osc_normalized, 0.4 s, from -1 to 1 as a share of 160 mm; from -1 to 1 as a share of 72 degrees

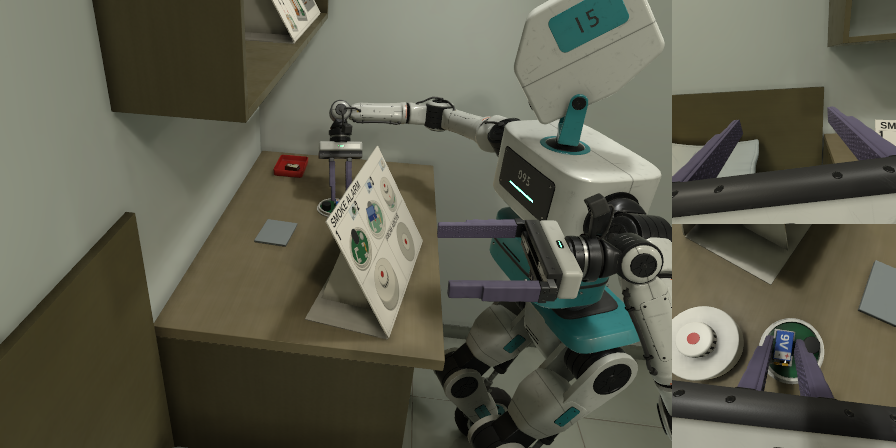R 432 -473 41, 8 51 -86, 99 -14 0, 32. L 473 340 370, 96 -27 -7, -27 -96 7, 128. Base. Camera 802 949 814, -21 -84 -51, -97 22 4

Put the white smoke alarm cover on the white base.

[-0.182, -0.030, 0.269, -0.122, -0.129, 0.288, -0.07, 0.000, 0.000, 0.000, 0.000, 0.000, 0.000, -1.00, 0.000, 0.000, 0.000]
